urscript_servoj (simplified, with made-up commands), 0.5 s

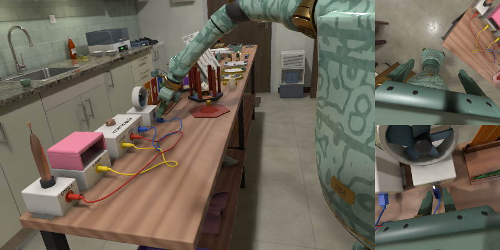R joints -49 104 7 71 126 -24 6, 433 -695 40, 44 -19 -88, -39 -92 1, 24. L joints 138 7 -97 77 -90 121 -152, 412 -6 437, 0 0 -100, 0 -100 0, 110. Torso joints 349. Base. Camera 445 366 406, -10 -92 -37, -99 14 -9
right: servoj([-0.8470, 1.8213, 0.1184, 1.2306, 2.1944, -0.4125, 0.1123])
right: rq_move(198)
left: servoj([2.4169, 0.1281, -1.6976, 1.3445, -1.5793, 2.1191, -2.6459])
left: rq_move(0)
set_torso([0.349])
set_base([0.000, 0.000, 0.0000])

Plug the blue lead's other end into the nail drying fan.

right: servoj([-0.6339, 1.8049, -0.1130, 1.3297, 2.0746, -0.3498, 0.2051])
set_base([0.000, 0.000, 0.0005])
